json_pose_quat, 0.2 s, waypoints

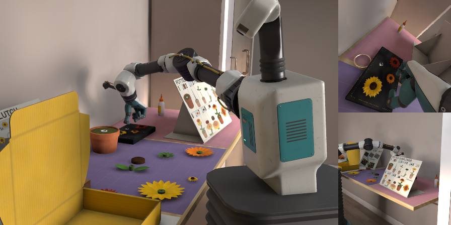R 316 -779 68, 7 3 -100, -63 -78 -6, 27, tips 16 18 107, 16 76 108, 6 44 74, -10 40 66, -21 40 59. Base. Camera 544 1040 573, -20 -95 -24, -98 21 2
{"arm": {"position": [0.316, -0.779, 0.068], "rotation": [0.023, -0.942, 0.334, -0.026], "gripper": 0.027, "thumb": [0.016, 0.018, 0.107], "index": [0.016, 0.076, 0.108], "middle": [0.006, 0.044, 0.074], "ring": [-0.010, 0.040, 0.066], "little": [-0.021, 0.040, 0.059]}, "base": [0.000, 0.000, 0.000]}

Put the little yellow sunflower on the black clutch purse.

{"arm": {"position": [0.344, -0.745, 0.091], "rotation": [0.066, -0.914, 0.394, -0.066], "gripper": 0.028, "thumb": [0.015, 0.017, 0.107], "index": [0.016, 0.077, 0.108], "ring": [-0.010, 0.040, 0.065]}}
